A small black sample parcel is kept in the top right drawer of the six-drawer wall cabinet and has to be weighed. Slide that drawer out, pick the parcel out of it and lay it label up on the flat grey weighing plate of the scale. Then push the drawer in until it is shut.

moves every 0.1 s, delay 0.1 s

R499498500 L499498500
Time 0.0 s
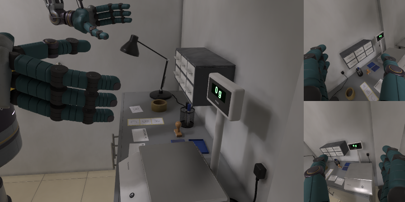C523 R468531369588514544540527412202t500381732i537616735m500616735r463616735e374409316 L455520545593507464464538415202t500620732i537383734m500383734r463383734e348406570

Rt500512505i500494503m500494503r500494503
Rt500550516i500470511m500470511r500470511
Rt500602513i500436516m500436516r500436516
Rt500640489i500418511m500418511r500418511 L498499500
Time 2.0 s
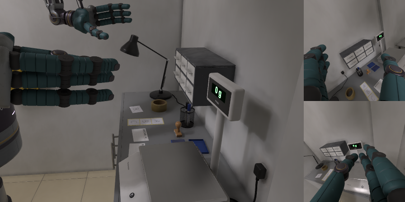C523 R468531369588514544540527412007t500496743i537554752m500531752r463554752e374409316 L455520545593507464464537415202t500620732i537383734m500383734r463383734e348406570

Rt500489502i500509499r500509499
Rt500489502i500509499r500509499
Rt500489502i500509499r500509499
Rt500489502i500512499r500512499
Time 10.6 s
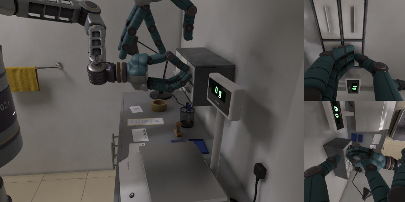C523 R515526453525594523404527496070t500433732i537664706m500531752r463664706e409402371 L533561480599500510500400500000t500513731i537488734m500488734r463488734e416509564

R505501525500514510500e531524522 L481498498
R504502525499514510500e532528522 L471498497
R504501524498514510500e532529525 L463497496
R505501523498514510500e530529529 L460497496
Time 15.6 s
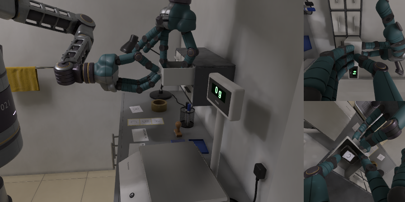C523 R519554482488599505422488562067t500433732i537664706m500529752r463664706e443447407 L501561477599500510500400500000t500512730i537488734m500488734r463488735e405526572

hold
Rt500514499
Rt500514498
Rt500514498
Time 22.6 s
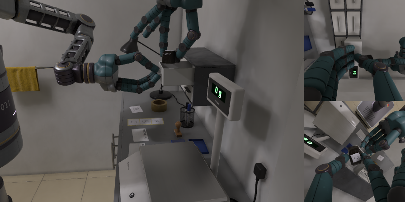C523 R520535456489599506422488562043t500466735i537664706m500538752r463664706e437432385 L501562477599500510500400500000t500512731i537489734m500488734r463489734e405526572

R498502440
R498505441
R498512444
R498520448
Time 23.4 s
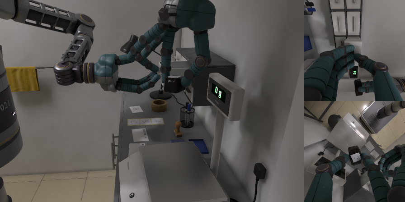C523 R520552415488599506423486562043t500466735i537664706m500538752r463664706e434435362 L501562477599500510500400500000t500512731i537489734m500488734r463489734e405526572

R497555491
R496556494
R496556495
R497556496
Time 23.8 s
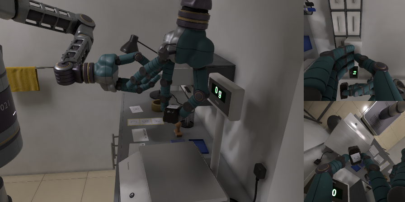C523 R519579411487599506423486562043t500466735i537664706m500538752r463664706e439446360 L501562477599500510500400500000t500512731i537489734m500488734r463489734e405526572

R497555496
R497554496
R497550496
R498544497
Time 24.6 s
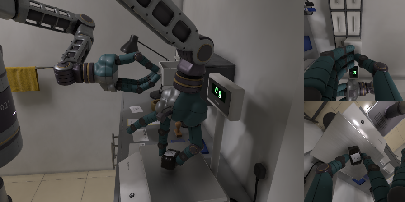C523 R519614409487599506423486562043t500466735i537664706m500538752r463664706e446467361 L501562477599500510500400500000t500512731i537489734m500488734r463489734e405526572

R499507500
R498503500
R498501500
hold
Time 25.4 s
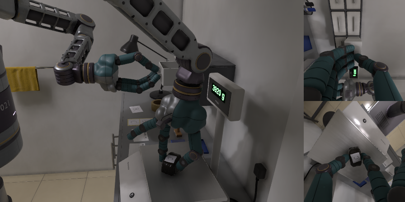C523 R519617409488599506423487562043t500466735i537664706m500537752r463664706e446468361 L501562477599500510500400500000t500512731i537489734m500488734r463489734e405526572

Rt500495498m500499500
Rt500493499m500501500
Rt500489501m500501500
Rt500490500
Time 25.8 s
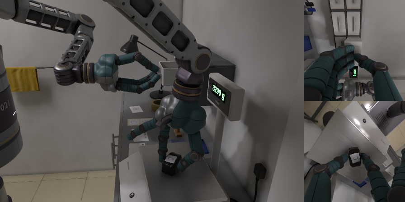C523 R519618409488599506423487562050t500458733i537664706m500537752r463664706e446468361 L501562477599500510500400500000t500512731i537489734m500488734r463489734e405526572

Rt500491499
hold
hold
Rt500499499
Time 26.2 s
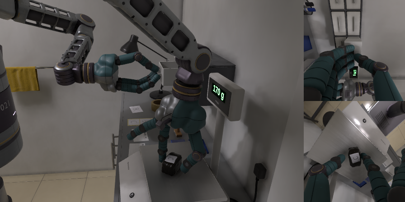C523 R519617409488599506423487562061t500448733i537664706m500537752r463664706e446468361 L501562477599500510500400500000t500512731i537489734m500488734r463489734e405526572

hold
R499498501
hold
hold
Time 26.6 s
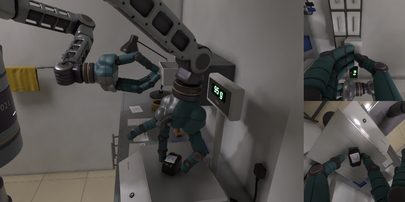C523 R519617409488599506423487562061t500448732i537664706m500537752r463664706e446468361 L501562477599500510500400500000t500512731i537489734m500488734r463489734e405526572

hold
R498496501 L502497499t500489495i500509496m500509496r500510495
R497492501 L508497500t500496499i500503499m500503499r500503499
R496484502 L518497501t500501500i500499500m500499500r500499500
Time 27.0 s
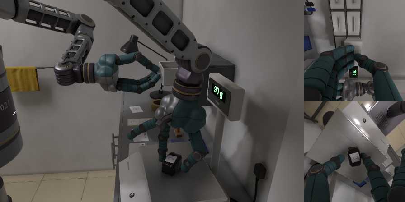C523 R519616410488599506423487562061t500448732i537664706m500537752r463664706e446467361 L503562477599500510500400500000t500513731i537488734m500488734r463488734e405525572

R495477501 L526497502t500501500i500499500m500499500r500499500
R493469500 L532497503t500502500i500499500m500499500r500499500
R488465499e492476497 L534498503t500503499i500498499m500498499r500499499
R483463498e490472496 L535498503t500507500i500495499m500495499r500495499
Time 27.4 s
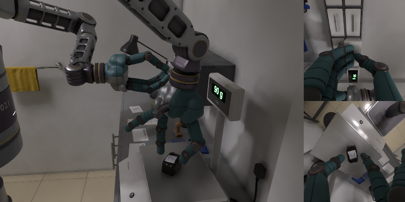C523 R516606410489599506423488562061t500448732i537664706m500537752r463664706e443458359 L515561478599499511499400500001t500515731i537486734m500485734r463486734e408523570

R478464497 L534498503t500511501i500489500m500489500r500489500
R474467496 L531498504m500492501r500489501e505495496
R472469495 L527499504t500507501i500495501r500494501e504496497
R473471496 L520499503r500499500e503497498
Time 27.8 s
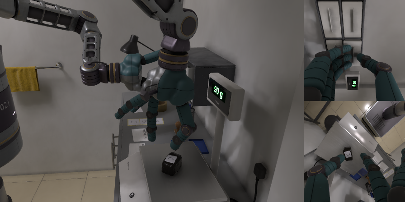C523 R507593409490599505422489562061t500448732i537664706m500537752r463664706e436443355 L529561479599499511499400500020t500525732i537476734m500476735r463475734e410521568

R476475497 L514499502r500501500
R482481498 L508499502
R489488499 L504499501
R495494500
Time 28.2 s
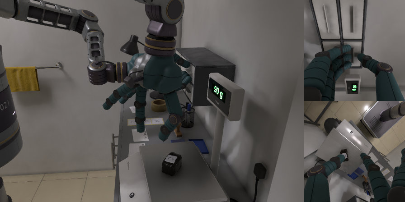C523 R499585407489599506422488562061t500448732i537664706m500537752r463664706e431435352 L533561480599499510499400500021t500526732i537476735m500476734r463476734e411520567

hold
hold
hold
Lr500499501
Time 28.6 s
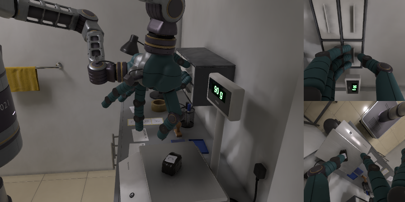C523 R499585407488599506423487562061t500448732i537664706m500537752r463664706e431436352 L533561480600500510500400500021t500526732i537476735m500477734r463477734e411520568

R498498500 L498499500t500506500i500494500m500493500r500493501
L494499500t500511500i500489500m500488500r500488501
L486499499t500512500i500491500m500490500r500487501
L476498498i500496500m500496500r500495500
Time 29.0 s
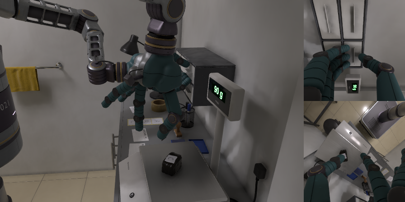C523 R499585407488599506423487562061t500448732i537664706m500537752r463664706e431436352 L530561479600500510500400500041t500536732i537467735m500466734r463465735e410520568

L467498497t500502500r500501499
L462498496t500499500m500501500
L462498496t500498500e493510504
L465499497r500501500e493512503
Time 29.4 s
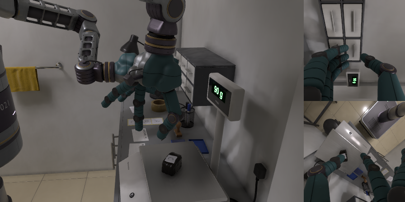C523 R499585407488599506423487562061t500448732i537664706m500537752r463664706e431436352 L517561478600500509500400500041t500537732i537467735m500467734r463467734e408521571

L472499498
R499499500 L481499498
L490498499
L495498500
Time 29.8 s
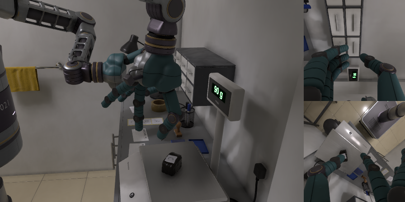C523 R499585407488599506423487562061t500448732i537664706m500537752r463664706e431436352 L509561477600500510500400500040t500536732i537467735m500467734r463467734e406523571

hold
hold
L499499500
hold
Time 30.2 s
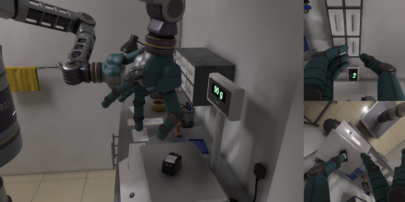C523 R499585407488599506423487562061t500448732i537664706m500537752r463664706e431436352 L509561477599500510500400500040t500536732i537467735m500467734r463467734e406524571

hold
hold
hold
hold
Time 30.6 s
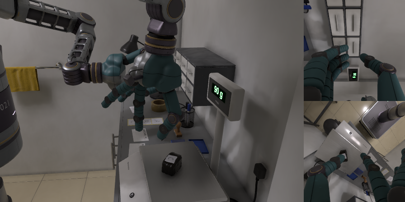C523 R499585407488599506423487562061t500448732i537664706m500537752r463664706e431436352 L509561477599500510500400500040t500536732i537467735m500467734r463467734e406524571

hold
hold
hold
hold
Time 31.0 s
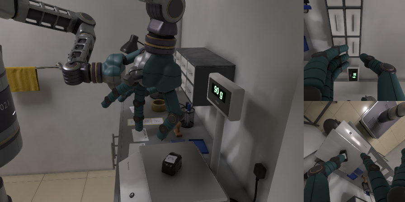C523 R499585407488599506423487562061t500448732i537664706m500537752r463664706e431436352 L509561477599500510500400500040t500536732i537467735m500467734r463467734e406524571

done
